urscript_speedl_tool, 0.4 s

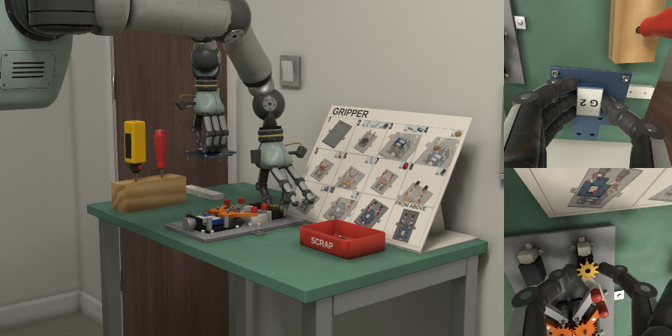R 54 367 1676, 7 99 -10, 59 -12 -80, 26, tips 0 -23 145, 23 103 129, 0 21 146, -23 102 129. L -120 262 1902, -1 100 -1, -61 0 80, 29, tips 0 25 145, 23 -21 147, 0 -21 146, -23 -21 146. Base. Camera 414, 0 17 99, 100 0 0

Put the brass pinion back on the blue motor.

speedl(in_tool([0.000, 0.000, 0.000, 0.00, 0.00, 0.00]), a=5) # right
rq_move(239) # right
set_thumb([0.000, 0.012, -0.006]) # right
set_index([0.000, -0.012, 0.010]) # right
set_middle([0.000, -0.021, -0.009]) # right
set_ring([0.000, -0.010, 0.008]) # right
speedl(in_tool([0.000, 0.000, 0.000, 0.00, 0.00, 0.00]), a=5) # left
rq_move(227) # left
set_thumb([0.000, 0.000, 0.000]) # left
set_index([0.000, 0.000, 0.000]) # left
set_middle([0.000, 0.000, 0.000]) # left
set_ring([0.000, 0.000, 0.000]) # left
set_base([0.000, 0.000, 0.000])
